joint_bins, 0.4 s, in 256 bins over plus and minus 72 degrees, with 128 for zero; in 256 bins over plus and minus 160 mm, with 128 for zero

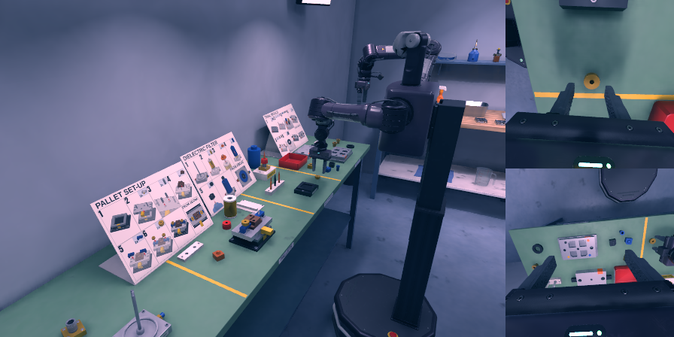R joints 15 130 4 122 -84 44 120, 333 -389 379, 0 0 -100, 0 100 0, 110. L joints 90 -5 -114 76 -67 5 79, 447 -77 53, 1 0 -100, 100 -5 1, 48. Torso joints 837. Base. Camera -106 1502 766, 49 -78 -39, -85 -52 -2

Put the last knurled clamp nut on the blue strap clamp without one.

128 128 128 128 128 128 128 255 128 129 128 128 128 128 128 111 128 128 128 128
